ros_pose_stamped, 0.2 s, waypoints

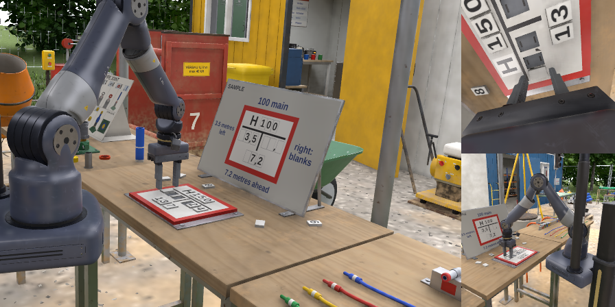R 390 304 38, 0 0 -100, -95 -30 0, 45. Base. Camera 70 -1060 486, 34 91 -24, 94 -34 6
pose: {position: {x: 0.3898, y: 0.3037, z: 0.0376}, orientation: {x: 0.805, y: -0.593, z: 0.000, w: 0.001}}
gripper: {position: 0.0447}
base: {forward: 0.0000, left: 0.0000, turn_left: 0.000}

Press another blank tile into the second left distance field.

pose: {position: {x: 0.3921, y: 0.3179, z: 0.0542}, orientation: {x: 0.803, y: -0.596, z: 0.000, w: 0.002}}
